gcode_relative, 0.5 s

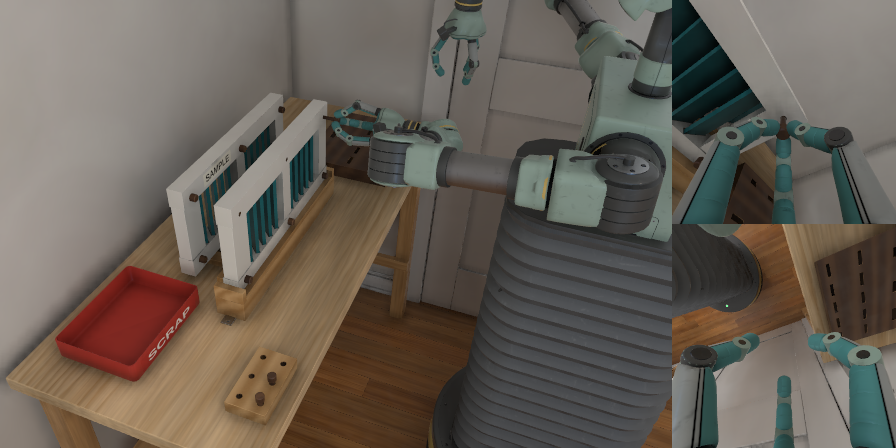R 394 -271 268, 0 0 -100, 64 -77 0, 62, tips 0 -39 147, 33 19 146, -34 20 147. L 611 -69 195, 100 3 1, -1 0 100, 9, tips 0 12 146, 12 -7 146, -10 -6 146. Base. Camera 181 1078 847, 28 -74 -61, -93 -37 2

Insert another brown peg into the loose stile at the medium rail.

T1 G91 G1 X0.0 Y0.0 Z0.0 A0.0 B0.0 C0.0 S62.1
T2 G91 G1 X12.2 Y-0.4 Z0.8 A0.0 B0.0 C0.0 S12.9
